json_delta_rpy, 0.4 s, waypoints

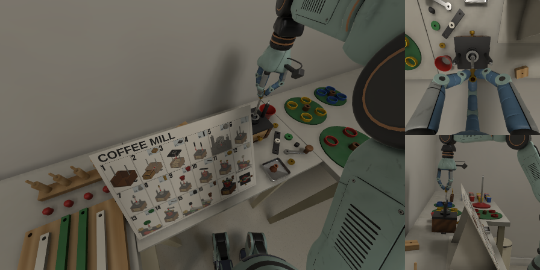R 501 -7 226, 0 0 -100, 13 99 0, 8, tips 0 -12 146, 12 6 146, -10 6 146. Camera 52 209 557, 61 0 -79, -1 -100 0

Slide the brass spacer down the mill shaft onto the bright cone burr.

{"arm": {"position": {"x": -0.9, "y": -0.4, "z": -10.0}, "rotation": {"roll": -0.3, "pitch": 0.0, "yaw": -0.4}, "grip": 0.00, "thumb": {"thumb_x": 0.0, "thumb_y": 7.8, "thumb_z": -3.8}, "index": {"index_x": -10.8, "index_y": -6.2, "index_z": -6.2}, "middle": {"middle_x": 9.9, "middle_y": -5.3, "middle_z": -5.9}}}
